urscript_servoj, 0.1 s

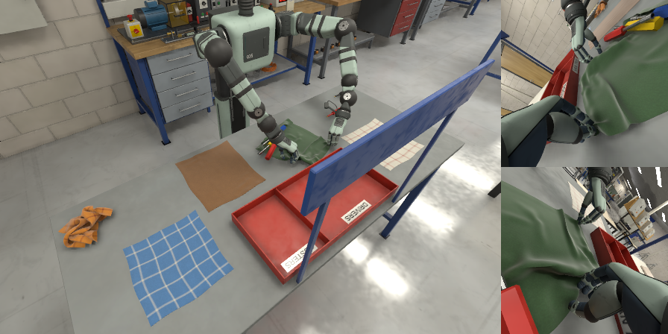R joints 111 21 21 97 -4 5 -61, 531 -130 16, -1 -1 -100, 72 70 -1, 22, tips 12 22 104, 18 56 105, 4 57 105, -11 57 102. L joints 100 22 36 78 -3 -16 -81, 575 85 20, 4 -8 -100, -45 89 -9, 0, tips 13 -36 105, 16 -46 106, 2 -38 106, -10 -39 103. Torso joints 782. Base. Camera 1077 -709 770, -57 40 -72, 59 81 -1
servoj([1.9363, 0.3743, 0.3658, 1.7003, -0.0735, 0.0837, -1.0640]) # right
rq_move(186) # right
set_thumb([0.012, 0.022, 0.104]) # right
set_index([0.018, 0.056, 0.105]) # right
set_middle([0.004, 0.057, 0.105]) # right
set_ring([-0.011, 0.057, 0.102]) # right
servoj([1.7396, 0.3910, 0.6200, 1.3623, -0.0497, -0.2714, -1.4082]) # left
rq_move(255) # left
set_thumb([0.013, -0.036, 0.105]) # left
set_index([0.016, -0.046, 0.106]) # left
set_middle([0.002, -0.038, 0.106]) # left
set_ring([-0.010, -0.039, 0.103]) # left
set_torso([0.782])
set_base([0.000, 0.000, 0.0000])

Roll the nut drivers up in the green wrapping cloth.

servoj([1.9297, 0.3731, 0.3657, 1.6973, -0.0761, 0.0868, -1.0655]) # right
rq_move(185) # right
set_thumb([0.013, 0.022, 0.104]) # right
set_index([0.018, 0.057, 0.105]) # right
rq_move(253) # left
set_thumb([0.016, -0.064, 0.090]) # left
set_index([0.017, -0.028, 0.098]) # left
set_middle([0.005, -0.030, 0.101]) # left
